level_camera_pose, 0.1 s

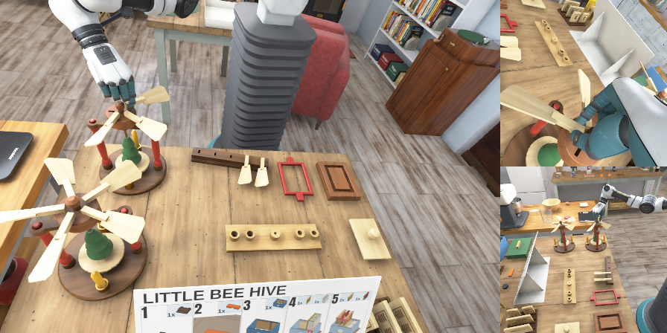R -240 451 581, 10 100 2, 68 -5 -73, 1, tips 16 35 124, 17 56 126, 6 45 63, -10 43 56, -22 42 51. Base. Camera 714, 12 74 66, 99 -17 0
R440613395510600502568495427001t500500500i500500500m500500500r500500500l500500500 B500500500

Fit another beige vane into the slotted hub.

R440613395509600502568495427000t502515495i502485494l501499501
